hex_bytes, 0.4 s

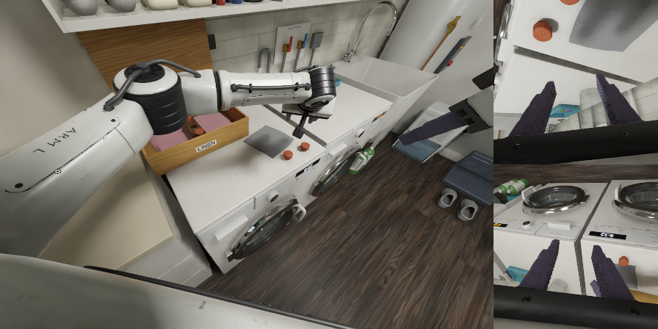R 372 222 282, 9 86 50, -90 29 -34, 52. L 189 337 509, 17 72 67, -97 -1 26, 65. Base. Camera 482, 0 76 65, 100 0 0

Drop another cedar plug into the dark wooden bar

7EE8088068008008009767FD8138028008008007DC8008006F5
